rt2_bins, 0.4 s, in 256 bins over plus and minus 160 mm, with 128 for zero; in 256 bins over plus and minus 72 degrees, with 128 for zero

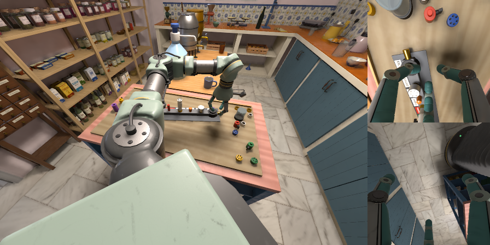R 396 -381 267, 0 0 -100, 0 100 0, 142, tips 0 -82 147, 71 41 147, -71 41 147. L 472 416 116, 0 0 -100, -19 -98 0, 39, tips 0 27 147, 24 -14 147, -23 -14 146. Base. Head 61 48. Camera 63 69 571, 32 59 -74, 87 -48 0

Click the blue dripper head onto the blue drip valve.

0 128 128 128 128 128 128 0 128 128 128 128 128 128 128 128 128 155 63 121 128 128 185 184 128 128 128 128 128 128 128 128 128 128 128 128 128 128
